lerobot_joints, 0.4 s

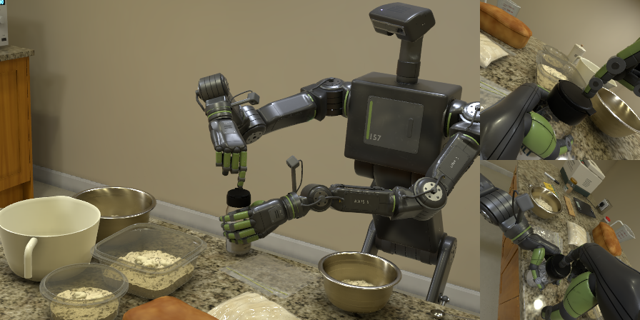R joints 77 26 -31 60 70 -94 -33, 625 -212 1083, 0 1 -100, 58 82 1, 50, tips 15 1 124, 15 88 127, 7 44 74, -10 40 66, -21 39 59. L joints 60 -5 -58 54 29 -23 94, 667 -197 990, 17 -92 -36, -98 -18 -2, 28, tips 15 -18 122, 22 -61 124, 5 -61 124, -14 -70 121, -29 -75 109. Torso joints 418. Camera 2110 645 1694, -83 -47 -31, -51 86 6
{"right_j1.pos": 76.5, "right_j2.pos": 25.7, "right_j3.pos": -31.1, "right_j4.pos": 59.6, "right_j5.pos": 70.0, "right_j6.pos": -94.2, "right_j7.pos": -33.4, "right_grip.pos": 53, "right_thumb_x.pos": 15.0, "right_thumb_y.pos": 0.5, "right_thumb_z.pos": 124.2, "right_index_x.pos": 15.3, "right_index_y.pos": 88.1, "right_index_z.pos": 126.7, "right_middle_x.pos": 6.5, "right_middle_y.pos": 43.8, "right_middle_z.pos": 74.0, "right_ring_x.pos": -9.9, "right_ring_y.pos": 39.9, "right_ring_z.pos": 66.1, "right_little_x.pos": -21.2, "right_little_y.pos": 38.7, "right_little_z.pos": 59.3, "left_j1.pos": 60.2, "left_j2.pos": -4.7, "left_j3.pos": -58.3, "left_j4.pos": 54.0, "left_j5.pos": 28.6, "left_j6.pos": -23.0, "left_j7.pos": 94.2, "left_grip.pos": 30, "left_thumb_x.pos": 15.1, "left_thumb_y.pos": -17.9, "left_thumb_z.pos": 122.1, "left_index_x.pos": 21.8, "left_index_y.pos": -61.4, "left_index_z.pos": 124.2, "left_middle_x.pos": 5.0, "left_middle_y.pos": -61.4, "left_middle_z.pos": 124.5, "left_ring_x.pos": -13.6, "left_ring_y.pos": -70.0, "left_ring_z.pos": 121.5, "left_little_x.pos": -29.0, "left_little_y.pos": -75.4, "left_little_z.pos": 109.1, "t1.pos": 417.6}

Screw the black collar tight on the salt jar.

{"right_j1.pos": 82.6, "right_j2.pos": 17.9, "right_j3.pos": -33.9, "right_j4.pos": 46.3, "right_j5.pos": 66.6, "right_j6.pos": -90.5, "right_j7.pos": -36.2, "right_grip.pos": 55, "right_thumb_x.pos": 14.8, "right_thumb_y.pos": 0.2, "right_thumb_z.pos": 124.1, "right_index_x.pos": 15.3, "right_index_y.pos": 92.1, "right_index_z.pos": 125.7, "right_middle_x.pos": 6.5, "right_middle_y.pos": 43.8, "right_middle_z.pos": 74.1, "right_ring_x.pos": -9.9, "right_ring_y.pos": 39.8, "right_ring_z.pos": 66.1, "right_little_x.pos": -20.8, "right_little_y.pos": 38.8, "right_little_z.pos": 58.7, "left_j1.pos": 60.0, "left_j2.pos": -4.6, "left_j3.pos": -58.2, "left_j4.pos": 54.2, "left_j5.pos": 28.2, "left_j6.pos": -23.1, "left_j7.pos": 94.3, "left_grip.pos": 14, "left_thumb_x.pos": 17.7, "left_thumb_y.pos": -57.6, "left_thumb_z.pos": 110.2, "left_index_x.pos": 19.9, "left_index_y.pos": -39.3, "left_index_z.pos": 116.1, "left_middle_x.pos": 4.9, "left_middle_y.pos": -52.1, "left_middle_z.pos": 120.2, "left_ring_x.pos": -13.4, "left_ring_y.pos": -65.8, "left_ring_z.pos": 120.5, "left_little_x.pos": -29.9, "left_little_y.pos": -72.0, "left_little_z.pos": 109.1, "t1.pos": 417.6}
